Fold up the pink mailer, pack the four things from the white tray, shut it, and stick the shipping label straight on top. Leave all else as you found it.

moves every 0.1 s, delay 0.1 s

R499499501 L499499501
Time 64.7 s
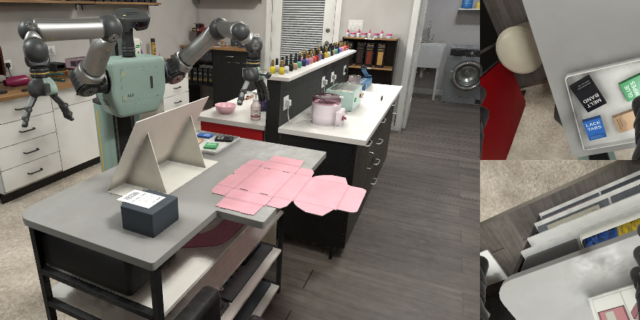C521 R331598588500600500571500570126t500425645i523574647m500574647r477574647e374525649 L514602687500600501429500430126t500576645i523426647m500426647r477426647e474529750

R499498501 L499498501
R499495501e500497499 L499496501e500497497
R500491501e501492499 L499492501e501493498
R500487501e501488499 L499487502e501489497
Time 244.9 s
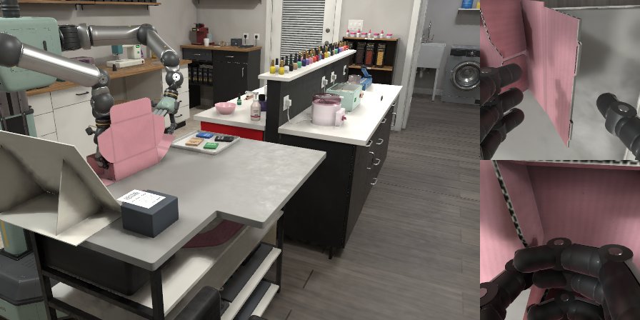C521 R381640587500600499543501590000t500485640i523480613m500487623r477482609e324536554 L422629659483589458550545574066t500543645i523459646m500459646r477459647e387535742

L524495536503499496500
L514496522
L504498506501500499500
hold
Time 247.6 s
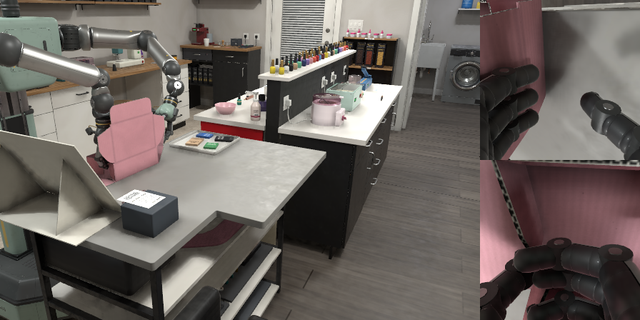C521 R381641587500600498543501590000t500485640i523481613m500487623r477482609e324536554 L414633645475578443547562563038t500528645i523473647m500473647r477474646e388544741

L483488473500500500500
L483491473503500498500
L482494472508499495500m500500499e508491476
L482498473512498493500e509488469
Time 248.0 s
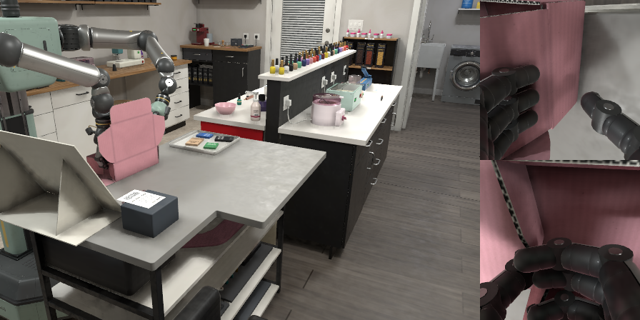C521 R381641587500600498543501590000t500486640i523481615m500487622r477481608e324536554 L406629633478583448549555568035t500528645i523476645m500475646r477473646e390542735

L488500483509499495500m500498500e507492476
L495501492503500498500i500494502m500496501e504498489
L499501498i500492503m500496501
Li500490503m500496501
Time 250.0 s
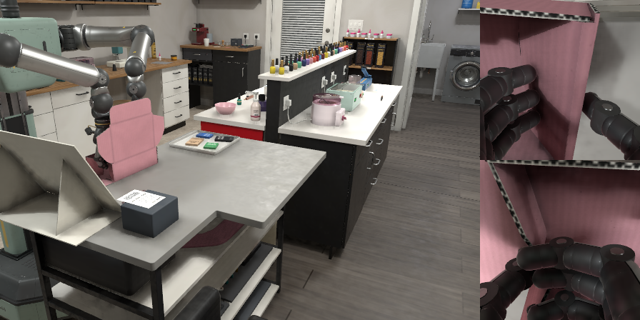C521 R381640586500600499543501590000t500486640i523482615m500487623r477482609e324536554 L401639625505599487554508584035t500526644i523471646m500474646r477475646e392536701

Lm500500501
Lt500500501r500499500
L500502501501500500500t500499500m500501500
L500503502502500500500t500497500i500501500m500502500r500501500
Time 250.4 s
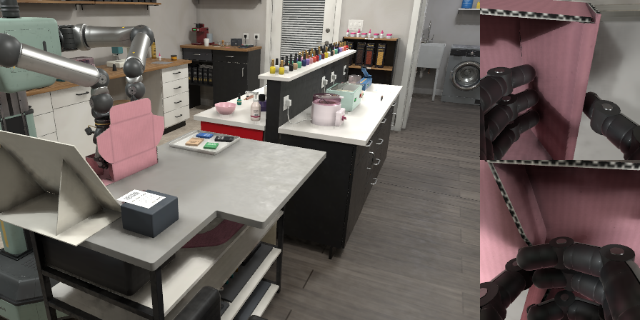C521 R381640586500600499543501590000t500486640i523482615m500487623r477482609e324536554 L401639625505599488554508584036t500527645i523470646m500473646r477474646e392536701

L501504504503499499500t500495499i500502500m500503500r500502500
L502504504504499499500i500503500
L503504505504500500500t500496499m500503500r500502500
L503504505504500500500i500503500m500504500r500502500
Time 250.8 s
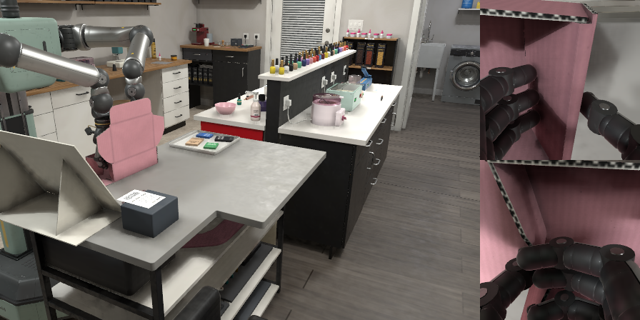C521 R381640586500600499543501590000t500486640i523482615m500487623r477482609e324536554 L402641627505600493554503584030t500522644i523472646m500474647r477475646e392536698

L502504504504500499500t500498500r500502500
L501502502t500498500r500503500
Lt500498500i500502500m500503499
L500500501t500498500i500502500m500504500r500503500
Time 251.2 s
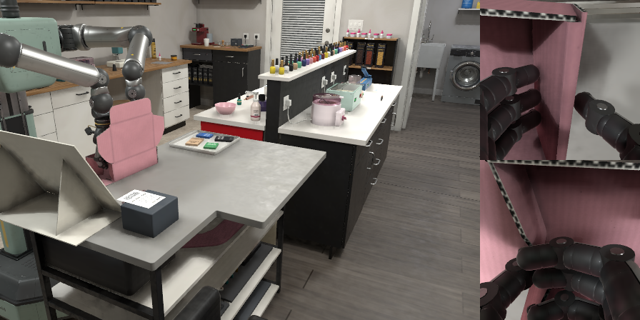C521 R381640586500600499543501590000t500486640i523482615m500487623r477482609e324536554 L403642628506600496554500584026t500520644i523474646m500476646r477477646e392536696

Lt500498500i500502500
L500500501t500498500i500502500m500504500r500503500
Lt500497500i500503500m500505499r500504500
Lt500496499i500503499r500504499
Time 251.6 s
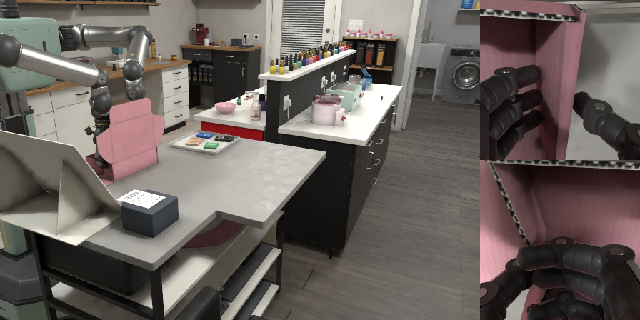C521 R381640586500600499543501590000t500486640i523482615m500487623r477482609e324536554 L403642628506600496554500584023t500518643i523476646m500478647r477478646e392536696

Lt500495499i500504499m500506499r500505499
Lt500495499i500504499m500506499r500505499
Lt500495499i500504500m500506499r500505499
Lt500494498i500504499m500507498r500506498
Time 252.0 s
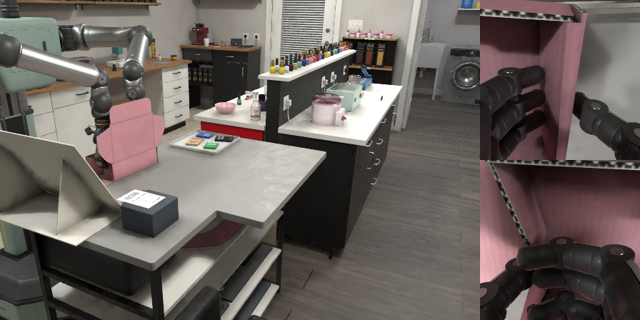C521 R381640586500600499543501590000t500486640i523482615m500487623r477482609e324536554 L403642628506600496554500584017t500515643i523479646m500481647r477481646e392536696

Lt500493498i500504499m500507498r500506499
Lt500493498i500505499m500507498r500506499
Lt500492497
Lt500491496i500504499m500506498r500506498
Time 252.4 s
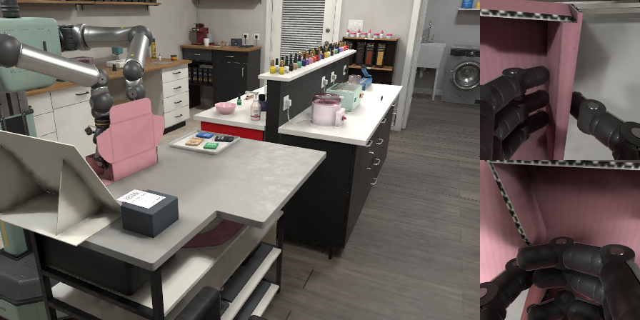C521 R381640586500600499543501590000t500486640i523482615m500487623r477482609e324536554 L403642628506600496554500584011t500513643i523483645m500484646r477485646e392536696

Lt500490496i500504499m500506498r500506498
Lt500490496i500504499m500506498
Lt500489496m500506499r500506499
Lt500489495i500504499m500506498r500506498
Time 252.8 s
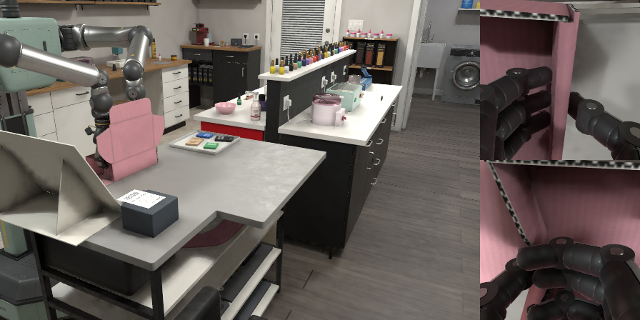C521 R381640586500600499543501590000t500486640i523482615m500487623r477482609e324536554 L403642628506600496554500584007t500511642i523485645m500486645r477487645e392536696

Lt500488495i500504499m500507498r500506498
Lt500487494i500505499m500507498r500507498
Lt500486494
L498501498499500499500i500505499m500507498r500508498e500499499
L498504498498500496500t500484492i500505498m500508497r500508497e500501500
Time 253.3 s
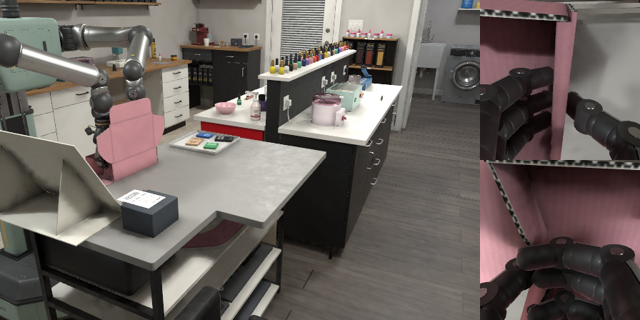C521 R381640586500600499543501590000t500486640i523482615m500487623r477482609e324536554 L403642628507600496553500585004t500510642i523487645m500488646r477488646e392536697

L498505499495500494500t500483492i500506498r500509497e501503507
L498506499493501494500
L497507499490502493500
R497506500 L497508500487502492500t500484492
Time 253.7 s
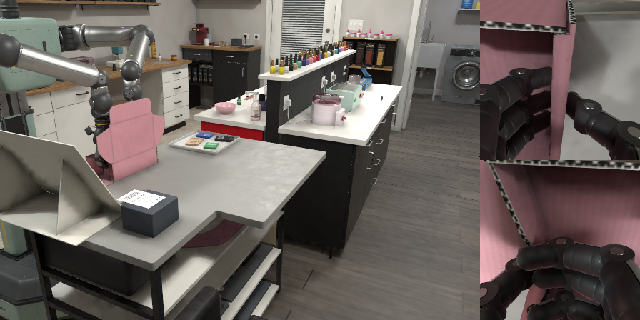C521 R381640587500600499543501590000t500486640i523482615m500487623r477482609e324537554 L403642628516598486555503584004t500510642i523488644m500488645r477489646e393536704

R497501500 L497507500485503492500
R497493500e499494499 L497507500485503492500
R496482498i500502505r500501504e496487495 L496507500485503492500
R496471496i500501504r500499503e494482494 L496507501486503492500
